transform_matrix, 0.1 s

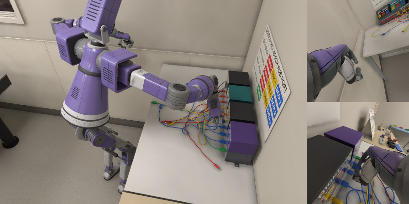R 296 -639 108, 15 -30 -94, -84 -54 3, 5, tips 19 33 107, 18 60 109, 7 45 62, -10 43 55. L 429 188 188, 14 -12 -98, -77 60 -19, 7, tips 17 -31 106, 18 -63 108, 6 -43 74, -10 -40 66. Base. Camera -531 -922 1041, 53 49 -69, 66 -75 -3
right matrix: 0.517 -0.842 0.153 0.296 -0.789 -0.538 -0.295 -0.639 0.331 0.032 -0.943 0.108; gripper: 0.005; thumb: 0.019 0.033 0.107; index: 0.018 0.060 0.109; middle: 0.007 0.045 0.062; ring: -0.010 0.043 0.055
left matrix: -0.617 -0.774 0.142 0.429 -0.787 0.605 -0.121 0.188 0.008 -0.187 -0.982 0.188; gripper: 0.007; thumb: 0.017 -0.031 0.106; index: 0.018 -0.063 0.108; middle: 0.006 -0.043 0.074; ring: -0.010 -0.040 0.066
base: 0.000 0.000 0.000

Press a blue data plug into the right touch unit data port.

right matrix: 0.530 -0.835 0.149 0.299 -0.783 -0.549 -0.291 -0.643 0.325 0.038 -0.945 0.109; gripper: 0.000; thumb: 0.020 0.056 0.092; index: 0.023 0.037 0.091
left matrix: -0.617 -0.774 0.142 0.428 -0.787 0.605 -0.121 0.189 0.008 -0.187 -0.982 0.188; middle: 0.006 -0.044 0.075
